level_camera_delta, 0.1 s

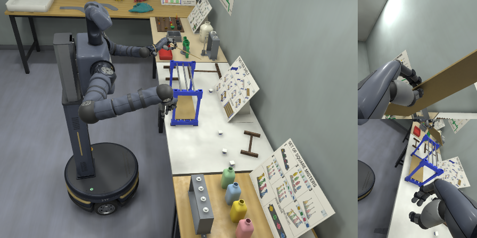R -3 884 1108, 0 100 0, 18 0 98, 19, tips 15 30 124, 24 64 125, 6 64 126, -10 40 66, -21 39 60. L 42 915 1895, 85 41 32, -28 88 -39, 0, tips 15 -40 123, 23 -53 125, 7 -54 124, -10 -43 56, -22 -41 51. Base. Camera 1222, 5 63 77, 100 -8 0

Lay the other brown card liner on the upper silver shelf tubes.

R500500500500500500501t500500500i500499500m500500500l500500500 L509479453500500499500t501487495i499509496m499509495r500501500l500500500 B500500500
